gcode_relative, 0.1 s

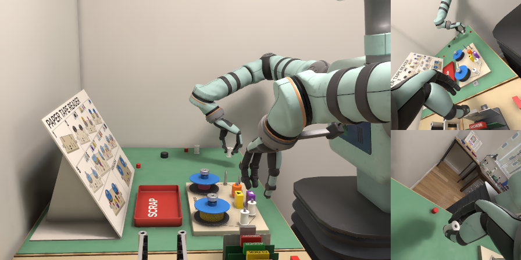R 303 -400 63, 1 -1 -100, -95 31 -1, 11, tips 13 28 104, 20 50 105, 5 51 105. L 352 170 172, 0 0 -100, -35 94 0, 33, tips 13 -17 104, 18 -62 105, 3 -62 105. Base. Camera 530 802 438, -9 -97 -25, -100 8 3

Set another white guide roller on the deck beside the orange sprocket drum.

T1 G91 G1 X1.3 Y21.3 Z4.4 A0.3 B0.1 C-3.0 S0.0
T1 M100 (middle) 0.0 -1.4 0.1
